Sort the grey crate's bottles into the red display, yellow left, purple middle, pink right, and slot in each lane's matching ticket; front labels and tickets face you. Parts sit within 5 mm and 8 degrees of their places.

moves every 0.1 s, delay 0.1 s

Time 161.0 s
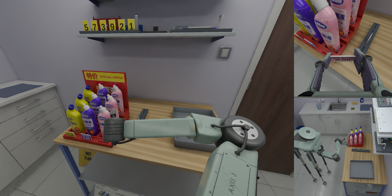C527 R459601360478568570596500529063e565558309

R470507509500521499500
R463510510500521500500
R461517509500521500500
R463523507500520500500
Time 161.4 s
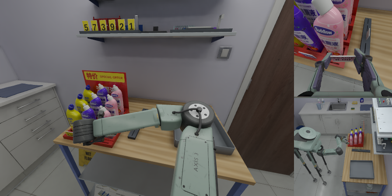C527 R448603363497568573600500504063e540553323

R471528504501515500500
R481527503500510500500
R491519501500505500500
hold
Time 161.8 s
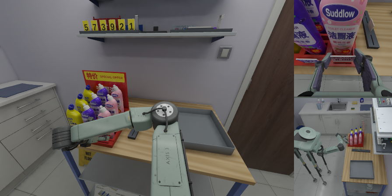C527 R436614365514568572598500481063e516558330

hold
hold
hold
R500502500
R500505500
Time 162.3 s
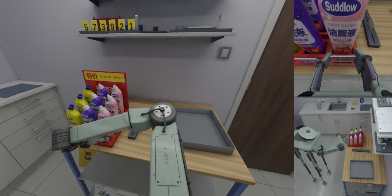C527 R436615365515568572598500479063e515559331

R500507500
R500506500
R501506500
R501506500
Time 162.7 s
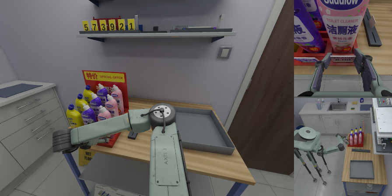C527 R436618365515568572598500479063e515560331

R500507500
R500506500
R500506500
R500505500
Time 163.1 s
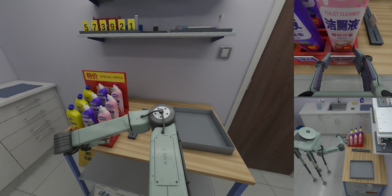C527 R436620365515568572598500479063e515561331

R500504500
hold
hold
R500501501500501500510
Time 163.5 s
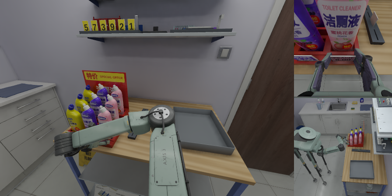C527 R436622365515568572598500479063e515562332

hold
hold
hold
R500497498
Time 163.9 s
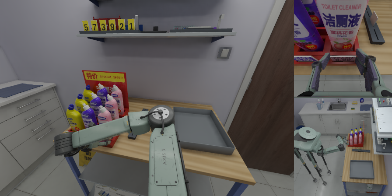C527 R436622365516568572598500479073e514562332

R499488494
R498476490
R497465486
R496460483500500500514
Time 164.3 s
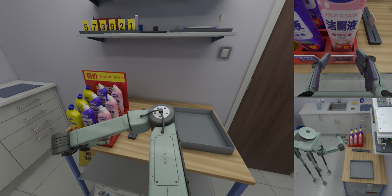C527 R436619364516568572598500479073e514560331

R496460483
R496461484500500500527
R496462484
R496463484500500500527
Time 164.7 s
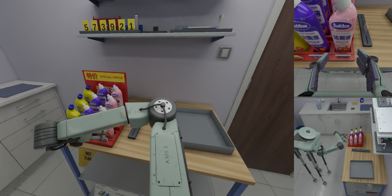C527 R434601356515568572598500479083e513552329

R497465485
R498472488
R498484493
hold
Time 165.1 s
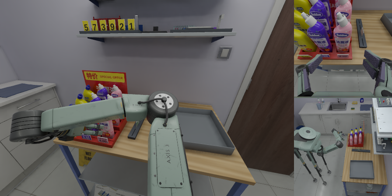C527 R433588351515568572598501479110e512545326

hold
hold
R500500500
hold
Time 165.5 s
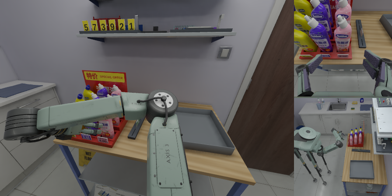C527 R432585350515568572598500479110e511544326

hold
hold
hold
hold
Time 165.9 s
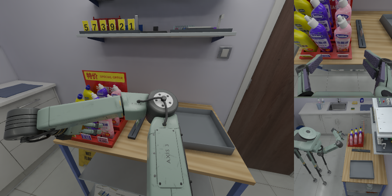C527 R432585350515568572598500479110e511544326

hold
hold
hold
hold
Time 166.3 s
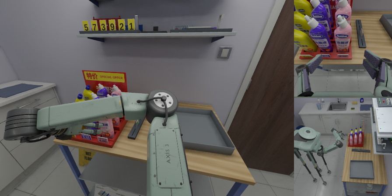C527 R432585350515568572598500479110e511544326

done
